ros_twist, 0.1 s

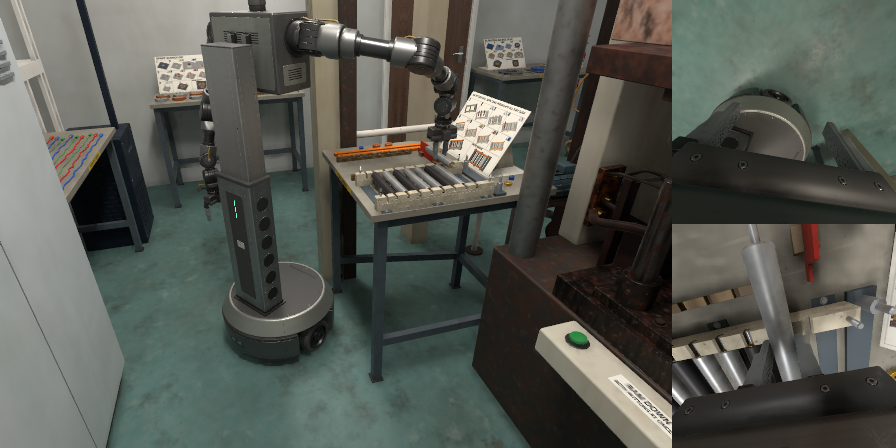R 434 -597 952, 0 0 -100, 82 -57 -1, 29. L -20 385 562, 0 0 -100, 98 17 0, 110. Base. Camera -1109 -1338 1549, 67 57 -48, 64 -77 -2

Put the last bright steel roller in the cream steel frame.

right_twist: {linear: {x: -0.071, y: -0.225, z: 0.002}, angular: {x: 0.00, y: 0.00, z: 0.00}}
right_gripper: {position: 0.021}
left_twist: {linear: {x: 0.000, y: 0.000, z: 0.000}, angular: {x: 0.00, y: 0.00, z: 0.00}}
left_gripper: {position: 0.110}
cmd_vel: {linear: {x: 0.000, y: 0.000}, angular: {z: 0.00}}
